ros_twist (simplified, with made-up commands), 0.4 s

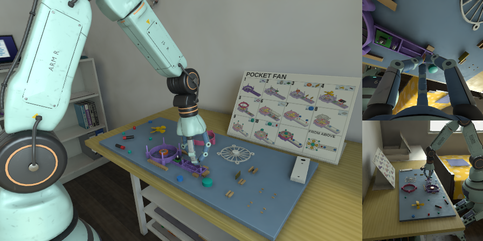R 365 -102 61, 0 -15 -99, -1 -99 15, 8, tips 0 -8 145, 12 6 147, -12 7 147. Base. Camera -111 -498 441, 67 64 -37, 67 -74 -6

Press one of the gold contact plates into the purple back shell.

twist: {linear: {x: 0.001, y: 0.003, z: -0.017}, angular: {x: 0.00, y: 0.00, z: 0.00}}
gripper: {position: 0.000}
thumb: {thumb_x: 0.000, thumb_y: 0.000, thumb_z: 0.000}
index: {index_x: 0.000, index_y: 0.000, index_z: 0.000}
middle: {middle_x: 0.000, middle_y: 0.000, middle_z: 0.000}
cmd_vel: {linear: {x: 0.000, y: 0.000}, angular: {z: 0.000}}
